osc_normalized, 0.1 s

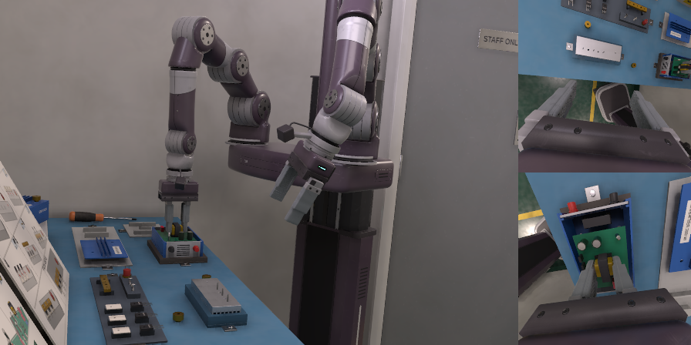R 343 -138 68, 0 0 -100, 91 -42 0, 30. L 419 300 216, 21 -38 -90, -47 -85 25, 94. Base. Camera 1264 1046 431, -71 -69 -14, -70 71 7

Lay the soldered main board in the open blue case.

[0.002, 0.000, -0.047, 0.000, 0.000, 0.000, 1.00, 0.002, -0.001, -0.001, 0.000, 0.000, 0.000, -1.00, 0.000, 0.000, 0.000]
